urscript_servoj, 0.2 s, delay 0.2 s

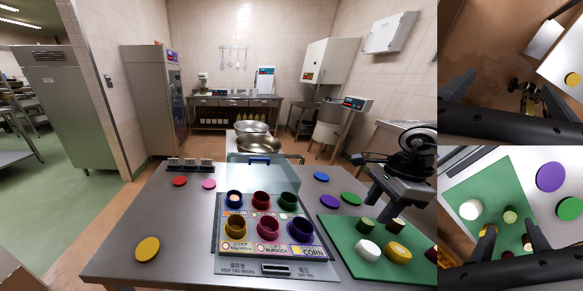R joints 82 85 -76 102 -89 95 -51, 376 -450 99, 1 0 -100, 93 -37 0, 49. L joints 104 94 -73 118 -81 112 41, 307 428 219, 14 4 -99, 26 -96 -1, 110. Torso joints 377. Base. Camera 131 -6 430, 89 -6 -45, -7 -100 0
servoj([1.4271, 1.4825, -1.3278, 1.7861, -1.5592, 1.6649, -0.8910]) # right
rq_move(141) # right
servoj([1.8233, 1.6383, -1.2724, 2.0641, -1.4157, 1.9558, 0.7078]) # left
rq_move(0) # left
set_torso([0.377])
set_base([0.000, 0.000, 0.0000])

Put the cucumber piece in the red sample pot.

servoj([1.3912, 1.4818, -1.3476, 1.7903, -1.5759, 1.6125, -0.8855]) # right
set_base([0.000, 0.000, -0.0001])
